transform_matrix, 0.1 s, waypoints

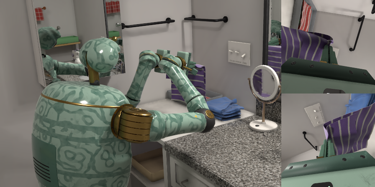R 663 -23 1160, 96 20 -21, -23 5 -97, 2. L 690 125 1153, 96 13 -23, 24 -3 97, 2. Base. Camera -585 -1075 1508, 63 73 -28, 74 -67 -7
right matrix: 0.180 -0.228 0.957 0.663 -0.979 0.053 0.197 -0.023 -0.095 -0.972 -0.214 1.160; gripper: 0.002
left matrix: -0.120 0.238 0.964 0.690 0.991 -0.032 0.131 0.125 0.062 0.971 -0.232 1.153; gripper: 0.002
base: 0.000 0.000 0.000

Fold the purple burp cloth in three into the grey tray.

right matrix: 0.178 -0.234 0.956 0.665 -0.979 0.056 0.196 -0.023 -0.099 -0.971 -0.219 1.160; gripper: 0.000
left matrix: -0.116 0.241 0.963 0.690 0.991 -0.035 0.128 0.125 0.065 0.970 -0.235 1.152; gripper: 0.001
base: 0.006 0.000 0.005
